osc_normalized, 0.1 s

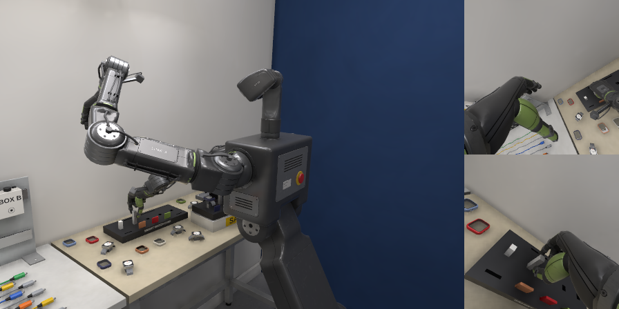R 582 118 78, 21 -2 -98, 98 -3 21, 14, tips 15 27 124, 16 66 125, 7 44 73, -10 41 65, -22 40 59. L 498 291 462, 0 0 -100, -100 0 0, 96, tips 15 12 123, 21 -106 124, 4 -106 125, -13 -107 122, -28 -104 102. Base. Camera -532 947 657, 58 -78 -23, -80 -60 3

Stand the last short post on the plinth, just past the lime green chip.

[0.001, 0.000, 0.033, 0.000, 0.000, 0.000, 0.72, 0.000, 0.000, 0.000, 0.000, 0.000, 0.000, 0.000, 0.000, 0.000, 0.000, 0.000, 0.000, 0.000, 0.000, 0.000, 0.000, 0.000, 0.000, 0.000, 0.000, 0.000, -1.00, 0.000, 0.000, 0.000, 0.000, 0.000, 0.000, 0.000, 0.000, 0.000, 0.000, 0.000, 0.000, 0.000, 0.000, 0.000, 0.000, 0.000, 0.000]
